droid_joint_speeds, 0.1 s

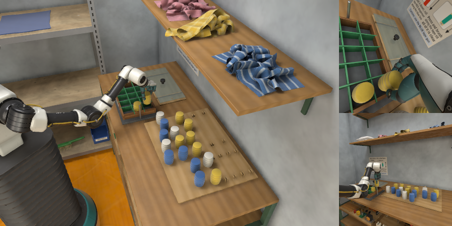R joints 59 12 67 18 -87 -14, 679 -312 128, 0 0 -100, 98 18 0, 44, tips 15 16 125, 24 76 125, 6 74 125, -10 43 56, -22 41 51. Torso joints 320. Base. Camera -306 -1186 1116, 62 44 -65, 59 -81 0

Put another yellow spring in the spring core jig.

[0.03, 0.02, -0.06, 0.02, 0.03, -0.02, 0.69, 0.000, 0.000, 0.000, 0.000, 0.000, 0.000, 0.000, 0.000, 0.000, 0.000, 0.000, 0.000, 0.000, 0.000, 0.000, 0.000, 0.000, 0.000, 0.00]
